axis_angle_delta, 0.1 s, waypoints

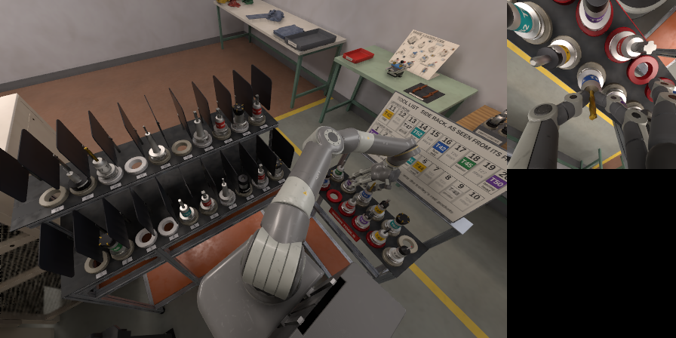R 43 -702 976, 0 0 -100, 86 51 0, 3, tips 0 -14 175, 30 100 174, 0 12 177, -30 101 174. Base. Head -40 52. Camera -2 106 1837, 47 -40 -79, -64 -77 0

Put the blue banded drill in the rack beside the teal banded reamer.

position: 0.0 0.0 8.0; rotation: -0.05 0.69 0.72 0.4; gripper: 0.0; thumb: 0.0 2.3 -1.3; index: 0.0 -0.2 0.1; middle: 0.0 -3.6 -2.2; ring: 0.0 0.1 -0.1
head: -0.3 -0.1
